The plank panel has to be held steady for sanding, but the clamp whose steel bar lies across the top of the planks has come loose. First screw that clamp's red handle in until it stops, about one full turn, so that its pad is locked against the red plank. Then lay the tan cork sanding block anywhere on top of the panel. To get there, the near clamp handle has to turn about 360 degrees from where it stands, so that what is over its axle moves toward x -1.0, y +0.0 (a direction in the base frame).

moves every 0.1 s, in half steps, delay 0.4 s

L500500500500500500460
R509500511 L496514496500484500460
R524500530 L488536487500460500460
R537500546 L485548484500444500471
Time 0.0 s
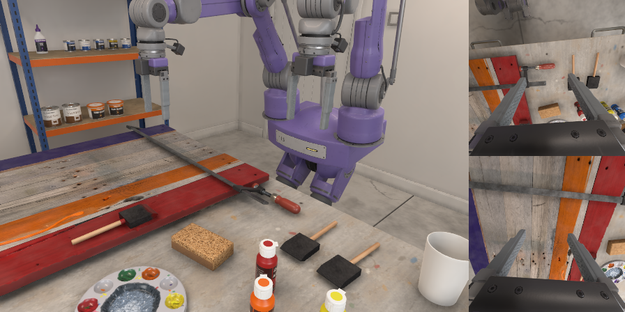C524 R451564463500600500566500425080e514491545 L541556426500600500566500425080e597472511

R543500554 L488548487500438500500
R541500553 L491546489500436500500
R535500545 L491542492500436500500
R523500528 L491542492500436500500
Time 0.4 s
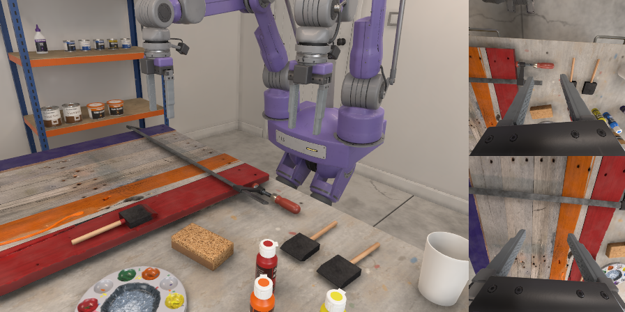C524 R454564467500600500566500425080e516488548 L540561424500600500579500439043e596473509

R511500512 L494542492500436500500
L495542493500436500500
L496542496500436500500
L496546496500436500500
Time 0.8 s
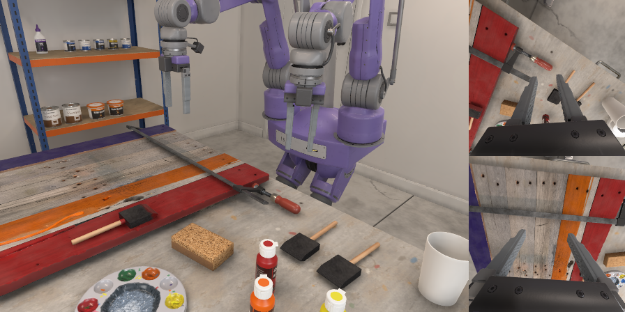C524 R463564478500600500566500425080e525480559 L537573422500600500599500490036e591475503

L497550497500436500500
L497554497500444500500
L499558499500460500500
L501544499500476500500
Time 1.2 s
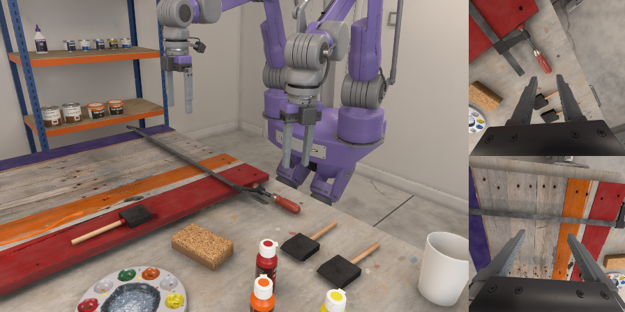C524 R464564478500600500566500425080e525479559 L536581421500600500595500532036e589476499

L500518500
L500502500
hold
L500498500500500500495
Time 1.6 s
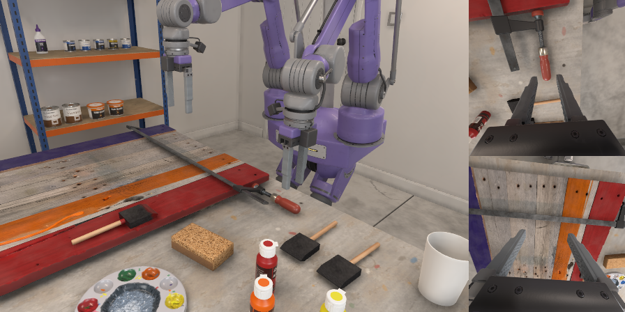C524 R463564478500600500566500425080e525480559 L536593421500600500577500564036e585479494

L497508495511500488500
L491522489528500469500
L489534488537500458500
L495540493537500458500
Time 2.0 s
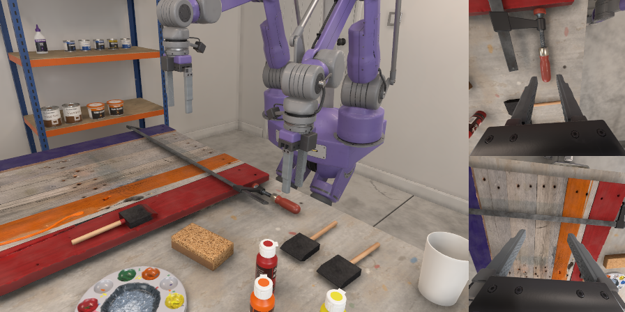C524 R463564478500600500566500425080e525480559 L536594421500600500575500566036e584479492

L504538501527500470500
L509532508
L509520508
L504508504
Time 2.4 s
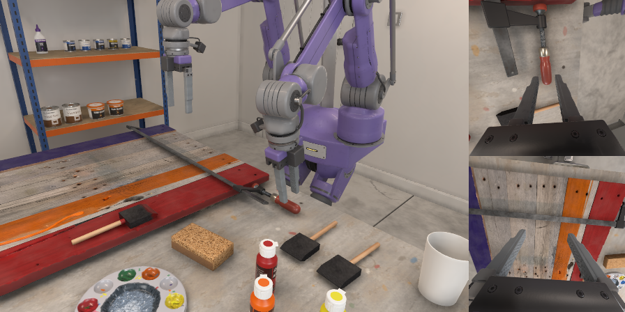C524 R463564478500600500566500425080e525480559 L534600419523595521571469563031e575489480

hold
hold
L500500500500500500488
hold
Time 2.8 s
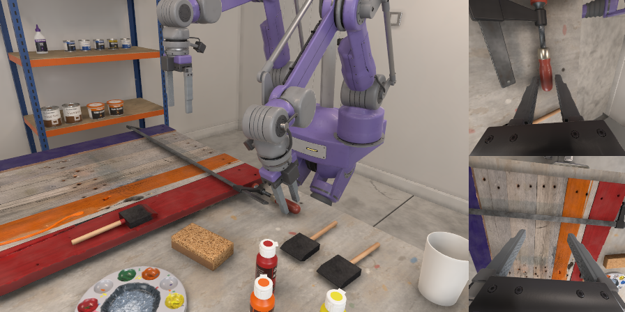C524 R464564478500600500566500425080e525480559 L536605420532591528568458560031e568497473

L500500500496500504500
L500500500483500519500
L500500500468500536500
L500500500458500548494
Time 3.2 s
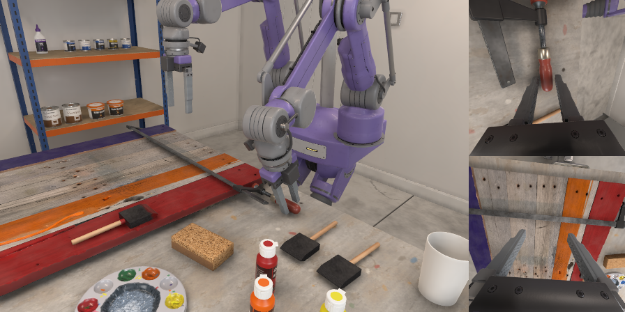C524 R463564478500600500566500425080e525480559 L536606420532591528568458560027e568497473

L500500500452500554500
L500502500452500554500
L500502500454500552500
L500502500459500546500
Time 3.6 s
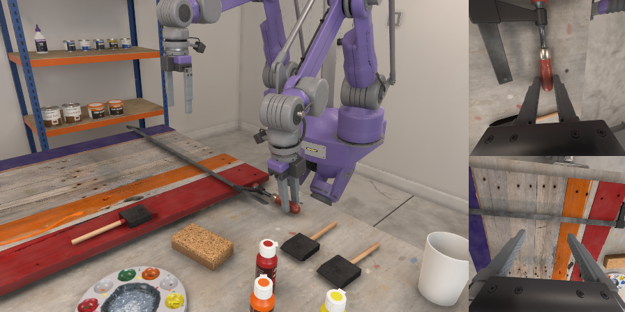C524 R463564478500600500566500425080e525480559 L536606420513598512574482565024e574490479

L500502500467500537500
L500500500481500521500
hold
hold
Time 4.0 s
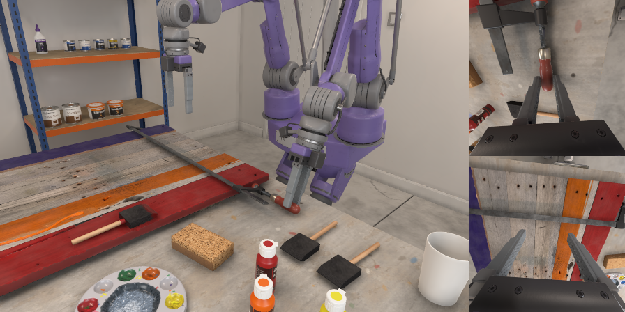C524 R464564478500600500566500425080e525480559 L536606420469591473568541560024e587478495

L500502500501500499510
L500502500505500494505
L500502500519500479500
L500504500532502464500
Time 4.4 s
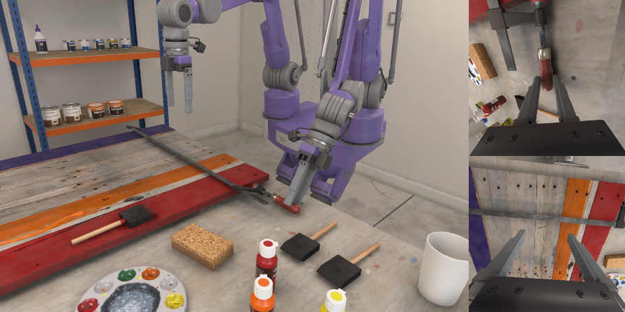C524 R463564478500600500566500425080e525480559 L536606420461585465564552556024e588478494

L500502500542500452500
L500500500549500445500
L501500499550500440500
L500500500550500440500
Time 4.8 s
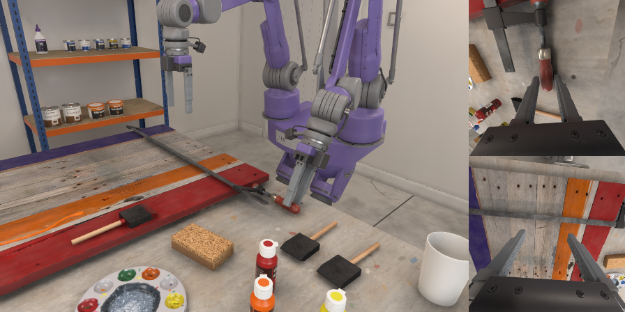C524 R463564478500600500566500425080e525480559 L536606420470592474569540560029e588478495

L500498500545500449500
L501498501536500460500
L503500503520500478500
L500500503507500493500
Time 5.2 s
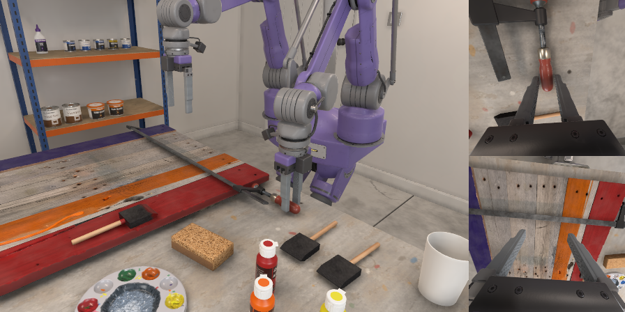C524 R463564478500600500566500425080e525480559 L536606420511599510574485565029e578485484

hold
L500500500
L500500500500500500489
L500500500499500501500
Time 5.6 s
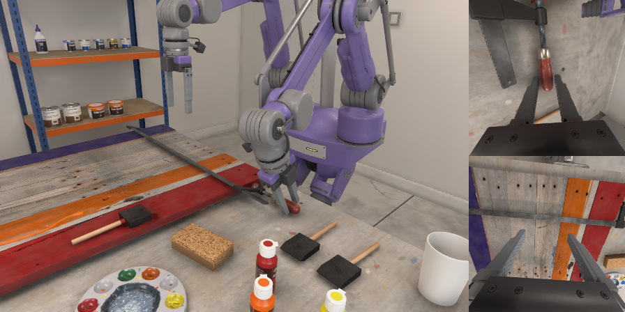C524 R463564478500600500566500425080e525480559 L536606420535589530567454558029e568499472

L500502500495500506500
L500500500481500521500
L500500500467500537500
L500502500459500549492
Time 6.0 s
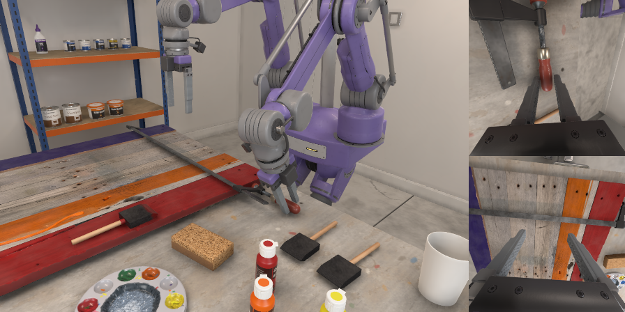C524 R463564478500600500566500425080e525480559 L536606420535589530567454558024e567499471

L501502499452500557500
L501502499450500557500
R499500499 L501502499451500555500
L501502499458500548500
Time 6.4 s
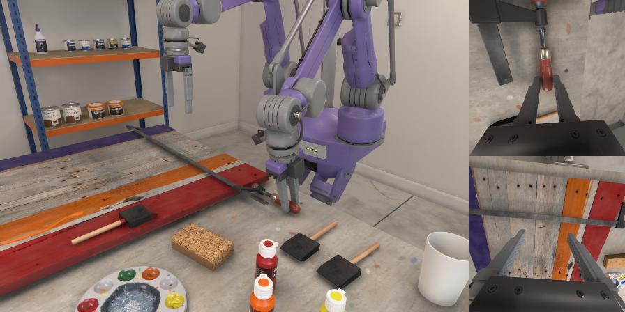C524 R463564478500600500566500425080e525480559 L536606420516598514574479564024e573491478

L501502499466500539500
L501502499481500521500
L501502499495500506500
hold
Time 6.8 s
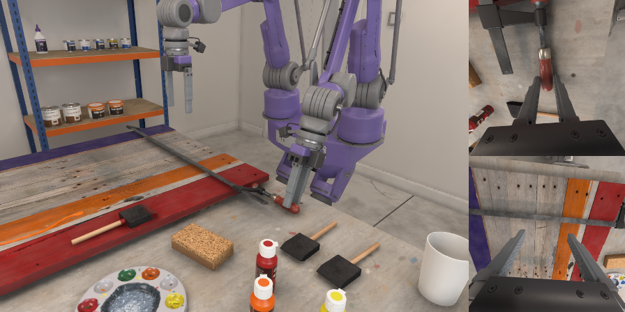C524 R463564478500600500566500425080e525480559 L536606420473593477570536562024e586479493

hold
L501500499501500499510
L500500500505500494505
L500502500519500479500
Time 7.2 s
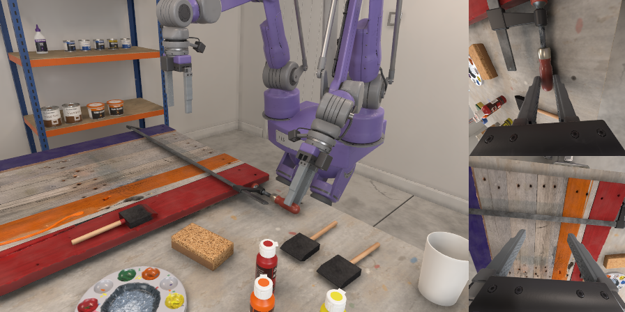C524 R463564478500600500566500425080e525480559 L536606420460585466564553556024e588478494

L501506501533500463500
L499504499542500452500
L500500500548500443500
L500498500550500440500
L500498500550500443500
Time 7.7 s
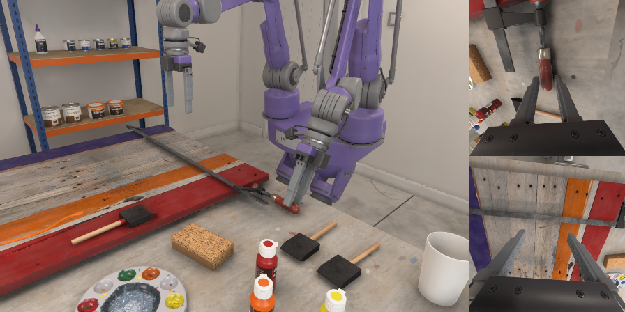C524 R463564478500600500566500425080e525480559 L536606420470592474569540560029e588478495

L503500500545500449500
L501500501536500460500
L500500503521500476500
hold
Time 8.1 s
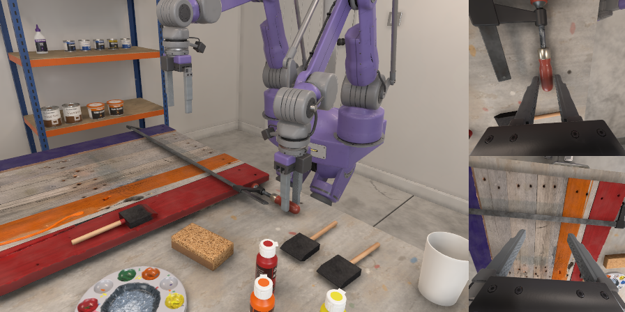C524 R463564478500600500566500425080e525480559 L536606420511599510574485565029e578485484

hold
hold
L500500500499500501489
L500500497495500506500
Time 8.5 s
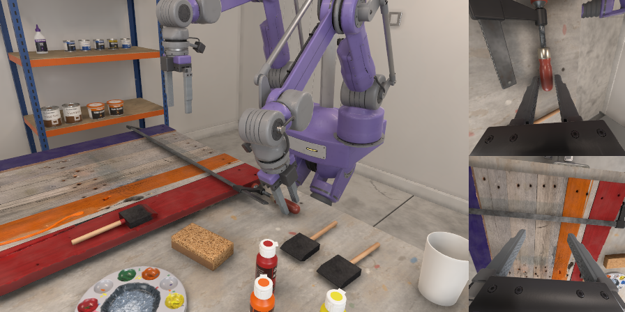C524 R463564478500600500566500425080e525480559 L536606420535589531567454558029e567499471

L501500499481500521500
L501500501467500537500
L503500500456500549500
L501500499451500555493
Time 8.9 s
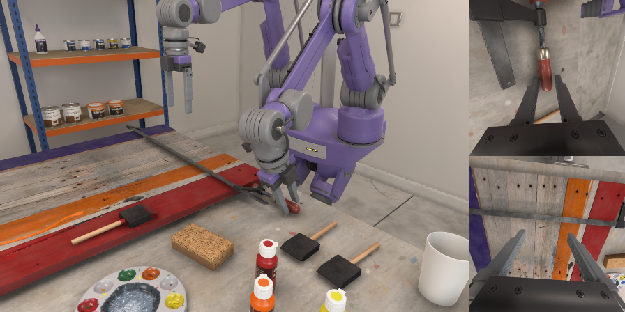C524 R463564478500600500566500425080e525480559 L536606420534589530567455559024e567499471

L501502499450500557500
L501502499450500557500
L501502499456500549500
L501502499466500539500
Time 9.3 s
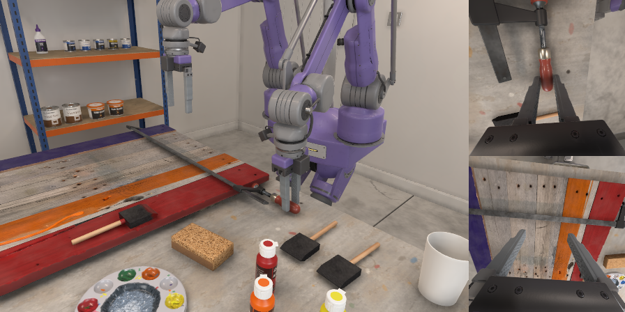C524 R463564478500600500566500425080e525480559 L536606420500600500575501566024e580483486

L501500499481500521504
L503500500495500506500
hold
hold
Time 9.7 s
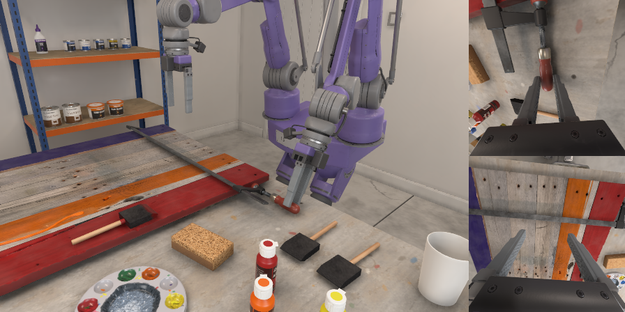C524 R463564478500600500566500425080e525480559 L536606420463587468566549557024e588478494

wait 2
L501500499501500499510
L501500499504500496505
L500502500517500481500
L503506503533500463500
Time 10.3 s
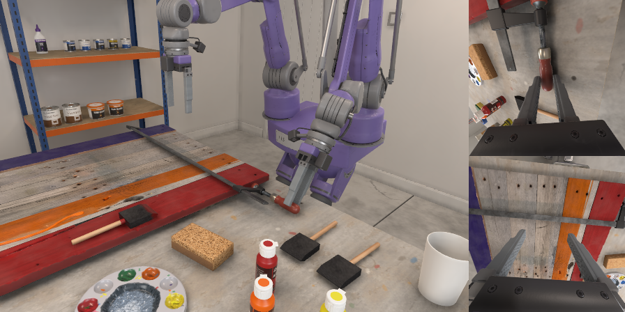C524 R463564478500600500566500425080e525480559 L536606420461585466564552556024e588478494

L500502500542500449500
L500500500548500443500
L500500500552500442500
L500498500550500443500
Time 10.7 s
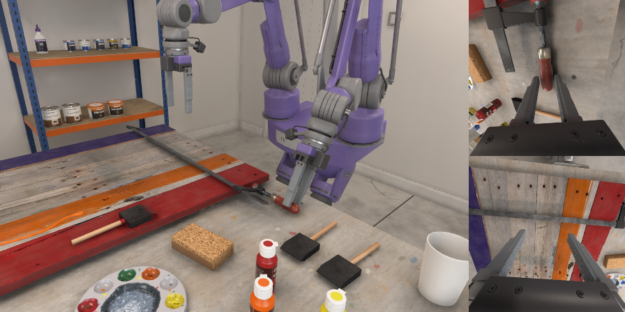C524 R463564478500600500566500425080e525480559 L536606420470592474569540560029e587478494

L503498500545500449500
L501500501536500460500
L501500501520500478500
L500500503507500493500
